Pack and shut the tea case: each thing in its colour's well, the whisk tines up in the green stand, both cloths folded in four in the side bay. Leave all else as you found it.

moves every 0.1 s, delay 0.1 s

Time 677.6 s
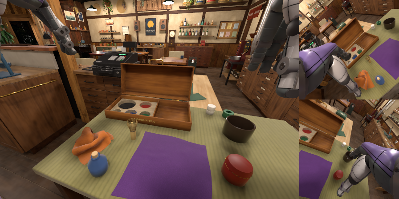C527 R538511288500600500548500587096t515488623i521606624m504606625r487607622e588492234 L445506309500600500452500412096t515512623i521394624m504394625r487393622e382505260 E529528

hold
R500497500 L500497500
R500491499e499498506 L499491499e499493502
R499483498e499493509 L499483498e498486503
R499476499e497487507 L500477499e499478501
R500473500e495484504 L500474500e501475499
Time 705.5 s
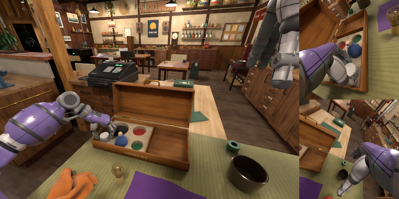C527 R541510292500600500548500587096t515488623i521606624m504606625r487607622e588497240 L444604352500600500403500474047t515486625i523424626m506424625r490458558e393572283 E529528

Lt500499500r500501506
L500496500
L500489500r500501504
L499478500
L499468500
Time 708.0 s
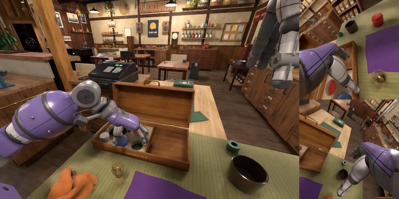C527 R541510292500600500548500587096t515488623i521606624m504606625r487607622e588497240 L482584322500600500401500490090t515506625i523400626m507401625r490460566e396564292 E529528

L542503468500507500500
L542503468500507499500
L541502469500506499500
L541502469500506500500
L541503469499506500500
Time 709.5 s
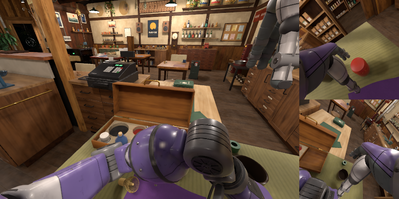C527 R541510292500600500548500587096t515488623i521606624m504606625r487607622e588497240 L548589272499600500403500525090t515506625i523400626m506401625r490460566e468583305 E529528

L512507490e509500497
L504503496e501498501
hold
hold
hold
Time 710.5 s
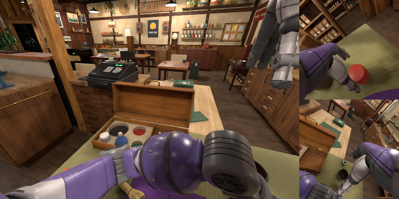C527 R541510292500600500548500587096t515488623i521606624m504606625r487607622e588497240 L552592268500600500404500526090t515506625i523400626m506401625r490460566e474583304 E529528

hold
hold
L500509498t500496500i500504500m500505500
L501517497
L501522497m500505500
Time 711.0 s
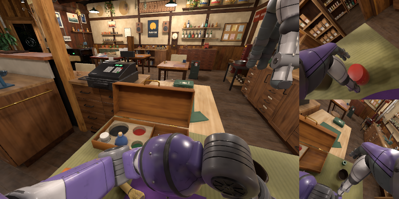C527 R541510292500600500548500587096t515488623i521606624m504606625r487607622e588497240 L552593268500600500404500526088t515505625i523401626m506402625r490460566e473584304 E529528

L500523499t500497500i500503500m500505500
L500521500t500497500m500505500
L500516500i500503500m500505500
L499509500t500497500i500502500m500505500
Li500503500m500505500
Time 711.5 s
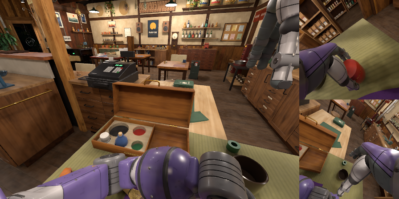C527 R541510292500600500548500587096t515488623i521606624m504606625r487607622e588497240 L552604267500600500404500526075t515499625i523407626m506411625r490460566e469589301 E529528

Lt500498500m500505500
Lt500498500i501503500m500505500
Lt500498500m500505500
Lt500498500i500502500m500505500
Lt500497500i500503500m500502500
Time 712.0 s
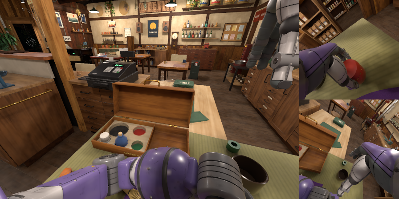C527 R541510292500600500548500587096t515488623i521606624m504606625r487607622e588497240 L552605267500600500404500526066t515496625i524411626m506418626r490460566e468589301 E529528

Lt500502500m500500499
Li500502500
Li500503500
Lt500502499
Li500503500
Lt500502500i500504500m500500501
hold
Li500504499
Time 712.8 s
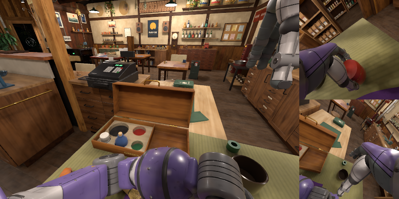C527 R541510292500600500548500587096t515488623i521606624m504606625r487607622e588497240 L552604267500600500404500526066t515499624i524417626m506418625r490460566e468589301 E529528

Li500505500
Li500505500
Lt500501500i500505500
L500498500t500496500i500501499m500503499
L500488500t500488501i499503499m500506499r500500497
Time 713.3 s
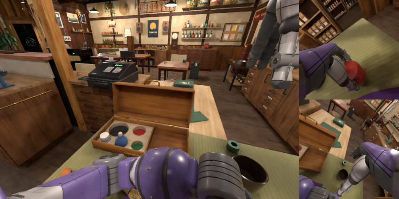C527 R541510292500600500548500587096t515488623i521606624m504606625r487607622e588497240 L552604267500600500404500526065t515501625i524423626m506418626r490460566e468589301 E529528

L499476501t501481500i499506499m500508498
L491470510i499508499m500507498r500500497
L480470521t501484500i499510499m500508499r500500497
L470480531i499511499m500509499
L464489537r500500497
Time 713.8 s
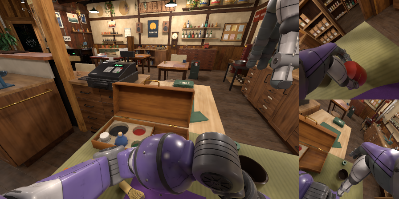C527 R541510292500600500548500587096t515488623i521606624m504606625r487607622e588497240 L548593272500600500404500526059t515496625i524423625m506421625r490460562e468584305 E529528

L462495539t500483500m500508498r500499497
L462496541
L463496541r500499497
L464496542
L466496544
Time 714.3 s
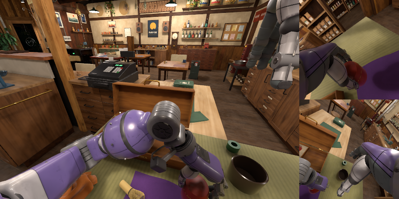C527 R541510292500600500548500588096t515488623i521606624m504606625r487607622e588497240 L531589290501600500404501526059t515497625i524424626m506422625r490459559e444580310 E529528

L468496545r500499499
L469496545
L471496545
L472497546
L473497547
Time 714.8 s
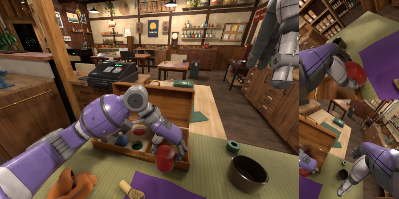C527 R541510292500600500548500587096t515488623i521606624m504606625r487607622e588497240 L512587316501600500404501526059t515497625i524424626m506422625r490457556e426573309 E529528

L474496548
L476496548
L476496550
L476497550
L476499548
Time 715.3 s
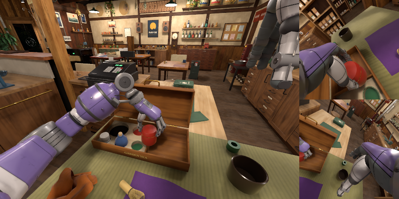C527 R541510292500600500548500587096t515488623i521606624m504606625r487607622e588497240 L498585343501600500404501526059t515497625i524424626m506422625r490457556e424567311 E529528

L476501548
L481508540
L485514532
L491519520
L496520510
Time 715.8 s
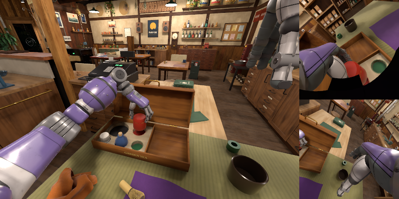C527 R541510292500600500548500587096t515488623i521606624m504606625r487607622e588497240 L487588365501600499404501526059t515497625i524424626m506422625r490457556e430562315 E529528

L499514503t502483499i499509498
hold
hold
L500500500
hold
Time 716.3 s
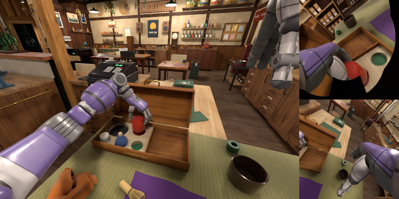C527 R541510292500600500548500587096t515488623i521606624m504606625r487607622e588497240 L486593368500600500404500526059t515497624i524424625m506422625r490457556e431563315 E529528

L501502500
L502503500
L503504500
L503505501
L502505501
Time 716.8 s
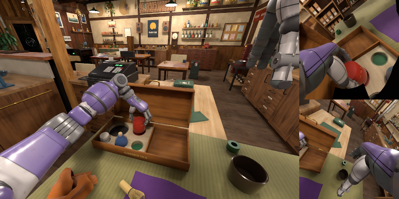C527 R541510292500600500548500587096t515488623i521606624m504606625r487607622e588497240 L486595368500600500404500526059t515497624i524424625m506422625r490457556e432564315 E529528

L502504500
L501504500
L501505500t500482500i499508499
L500505500
L500505500
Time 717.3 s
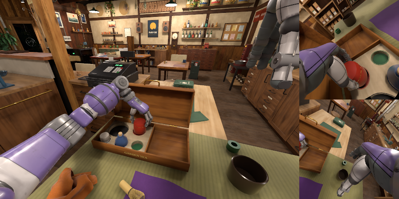C527 R541510292500600500548500587096t515488623i521606624m504606625r487607622e588497240 L487598368500600500404500526059t515497624i524424625m506422625r490457556e433565315 E529528

L500505500
L501505500
L501505500
L500505500
L500505500
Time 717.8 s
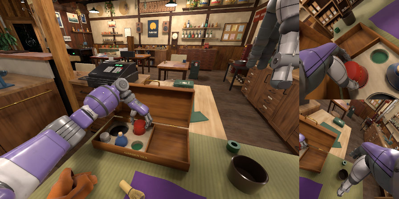C527 R541510292500600500548500587096t515488623i521606624m504606625r487607622e588497240 L487600368500600500403500526059t515497624i524424625m506422625r490457556e433566314 E529528

L501506500
L501506500
L501507501
L501499501
L501498501t498482500m500505499
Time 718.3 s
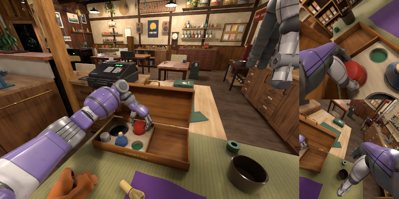C527 R541510292500600500548500587096t515488623i521606624m504606625r487607622e588497241 L487602368500600500403500526059t517498624i524424625m506423624r490457556e433567314 E529528

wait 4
Lt499490500i499504499m500503499
Lt500499500i500501500m500501500
Lt500501500i500499500m500499500
Lt500501500i500498500m500498500
Lt500501500i500497500m500497500
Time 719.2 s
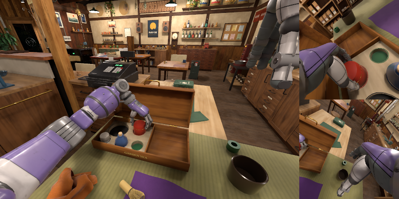C527 R541510292500600500548500587096t515488623i521606624m504606625r487607622e588497240 L487601368500600500403500526062t516500624i524423625m506422625r490457556e433566314 E529528

Lt500502500i500497500m500497500
Lt500505500i500491500m500491500r500501503
Lt499504500i500489500m500490500r500502506
Lt499501500r500502507
Lt500497500m500496500r500501506
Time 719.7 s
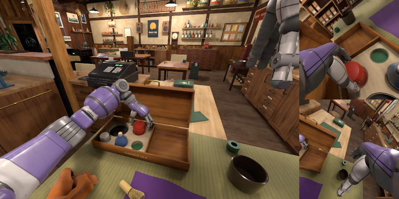C527 R541510292500600500548500587096t515488623i521606624m504606625r487607622e588497240 L487601368500600500404500526077t515505624i524414625m506413625r490459559e433566314 E529528

L500495500t500495500
L500484500t500495500r500500502
L501472499t500495500
L505461497r500500501
L512460493
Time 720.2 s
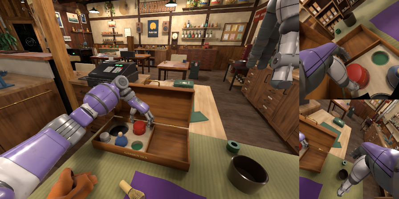C527 R541510292500600500548500587096t515488623i521606624m504606625r487607622e588497240 L487595368500600500404500526075t515499624i524410625m506409625r490460565e433564315 E529528

L522470487
L523484486
L514495492
hold
hold
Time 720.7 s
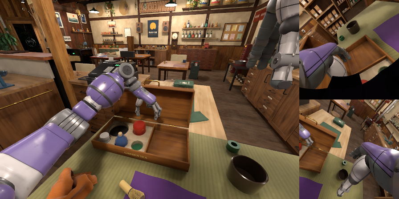C527 R541510292500600500548500587096t515488623i521606624m504606625r487607622e588497240 L495582363500600500404500526073t515497624i524410625m506409625r490460566e436561317 E529528

hold
Le496495501
Le491488502
Le488483502
Le488482502
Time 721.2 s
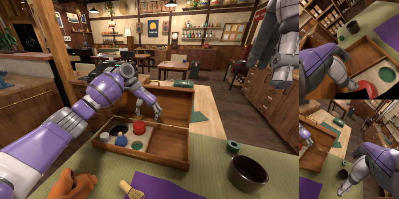C527 R541510292500600500548500587096t515488623i521606624m504606625r487607622e588497240 L496582363500600500404500526073t515497624i524410625m506409625r490460566e434559317 E529528

Le488481501
Le490481501
Le491480501
Le493482501
Le495483501
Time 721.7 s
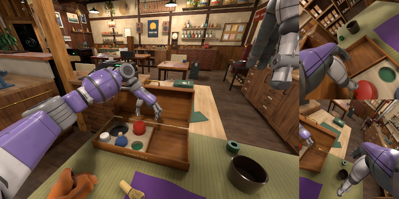C527 R541511292500600500548500587096t515488623i521606624m504606625r487607622e588497240 L496582363500600500404500526073t515497624i524410625m506409625r490460566e428549318 E529528

Le496482501
Le496482500
Le497482500
Le498483500
hold
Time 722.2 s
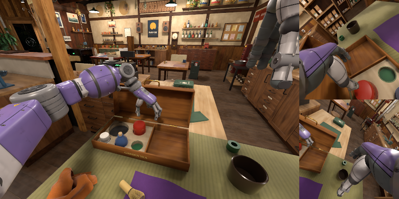C527 R541510292500600500548500587096t515488623i521606624m504606625r487607622e588497240 L496582363500600500403500526073t515497624i524410625m506409625r490460566e426539318 E529528

hold
hold
hold
Li500499500
Lt500507500i499491498m500496500r500500503
Lt497520496i499477492m499484496r499496520
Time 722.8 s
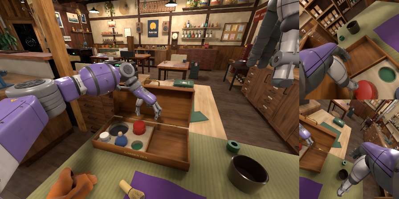C527 R541510292500600500548500587096t515488623i521606624m504606625r487607622e588497240 L496582363500600500404500526073t515497624i524410625m506409625r490460566e425537318 E529528

Lt500531489i498469487m498471490r497467545
Lt501530483i498472485m498470486r496430541
Lt501519486i498482489m499480490r498416515
Lt500508492m499488492r501442493
Lt500502497
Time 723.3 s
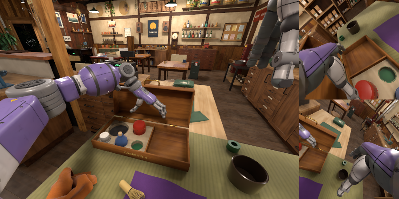C527 R541510292500600500548500587096t515488623i521606624m504606625r487607622e588497240 L496582363500600500404500526096t515535608i521372608m504374611r486383612e425537318 E529528

Lr501493496
L502500499t500497503i500505504m500504504r500503503
L508500495500499500500t500491508i500510508m500510509r500509509
L518501489500497500500t500489509i500512510m500511510r500511509
L530502482500495500500t500491507i500505504m500505504r500505504
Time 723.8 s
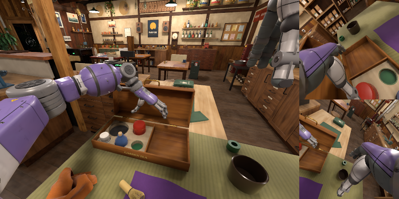C527 R541510292500600500548500587096t515488623i521606624m504606625r487607622e588497240 L497582362500600500403500526096t515533610i521375611m504375613r488375609e426537318 E529528

L539503477500493500500t500497503r500503502e508496503
L544503474500492500500t500501499i500503501m500502500e512494504
L547503472500492500500t500504497i500503502m500502502e515495504
L548504471500492500500t500499500e519497505
L547503472500492499500t500498501i500501500m500501500e524496506
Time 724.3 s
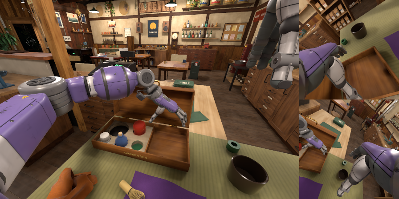C527 R541510292500600500548500587096t515488623i521606624m504606625r487607622e588498240 L520584348499600500401499512096t515527615i521383617m504382618r488382615e431536319 E529528

L548504471500492499500t500499500m500501500e529494506
L547503472500492499500t500498501i500501500e532493505
L548503470500492500500t500494503i500503502m500502501e537493504
L548503471500491500500t500489505i500506503m500504501e539492502
L548503471500491499500t500501500i500498500m500499500e542492500
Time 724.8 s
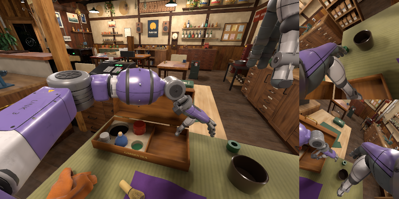C527 R541510292500600500548500587096t515488623i521606624m504606625r487607622e588497240 L546585333499600500400499497096t515521618i521386618m504384619r488382615e447532322 E529528

L547503472500492499500e543493497
L548503471500492500500e546494494
L547504472500491500500t500502499e547493490
L547506472500490499500e549495487
L543505475500491499500
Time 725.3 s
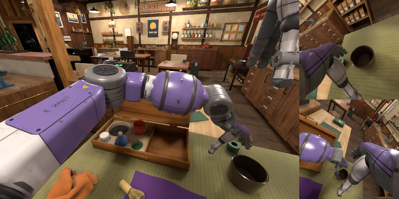C527 R541510292500600500548500588096t515488623i521606624m504606625r487607622e588498240 L571588318499600500402499481096t515523617i521383618m504382619r488382615e471529319 E529528

L530510481500495500500
L520507488500498499500
L509505495
hold
hold
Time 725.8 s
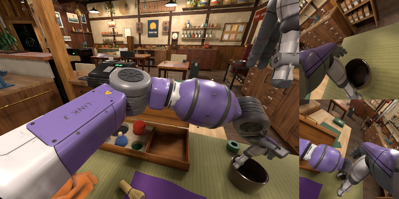C527 R541510292500600500548500587096t515488623i521606624m504606625r487607622e588497240 L583591310500600500403500475096t515523617i521383618m504382619r488382615e486529314 E529528

hold
hold
L500509500t500496502i500506503m500505503r500504503
L500518500t500495503i500507504m500506503r500505503
L501524499m500506503r500506503
L501524499i500505503m500505503r500506503
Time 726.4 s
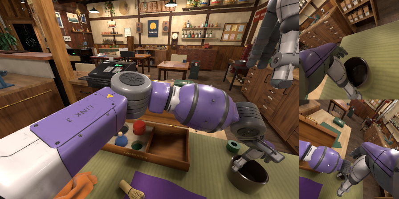C527 R541510292500600500548500587096t515488623i521606624m504606625r487607622e588497240 L583594310500600499403500475096t515520619i521388620m504386621r488385617e487532314 E529528

L501521499i500505503m500504503e505507498
L500516499t500497502i500506503m500505503r500504503e502505499
L500508500t500495502i500503501m500505501r500504502
L499504500t500494502i500501500m500506500r500505501
Lt500497501i500501500m500505500r500505500
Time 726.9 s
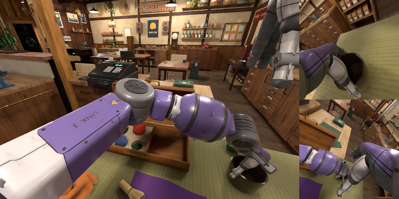C527 R541510292500600500548500587096t515488623i521606624m504606625r487607622e588497240 L584603310501600500403500475096t515517621i521392623m504395625r488393621e488536314 E529528

Lm500506500r499506500
Lm500506500r499506500
Lm500506500r500506500
Lt500491502i500506502m500502500r500503500
Lt500477505i500514504m500506501
L499500500t500464505i499522506m500511501
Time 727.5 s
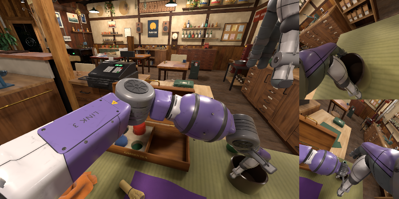C527 R541510292500600500548500587096t515488623i521606624m504606625r487607622e588497240 L584603310501600500403501475096t515516621i521392623m504400625r487403621e488536314 E529528

L499489501t500462504i499524505m500513500
L497477502t501463504
L487468507i499520504m500513500
L474467511m501514500
L462475518e461483513
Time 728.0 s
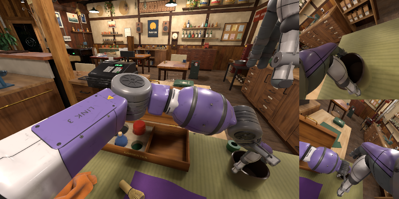C527 R541510292500600500548500587096t515488623i521606624m504606625r487607622e588497240 L581596311500600500403500475096t515511623i521396625m504400625r487403621e485532315 E529528

L454485522e454487513
L452492523e452492511
L451493524e451496508
L451492524e451496503
L450493523
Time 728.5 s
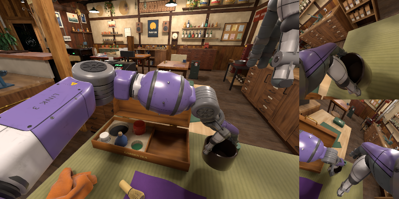C527 R541510292500600500548500588096t515488623i521606624m504606625r487607622e588497240 L559588322501600500403500475096t515511623i521395624m504400625r487403621e461526321 E529528

L452493522
L452492523
L451492524
Re500500500 L451492524e458500490
L453492522
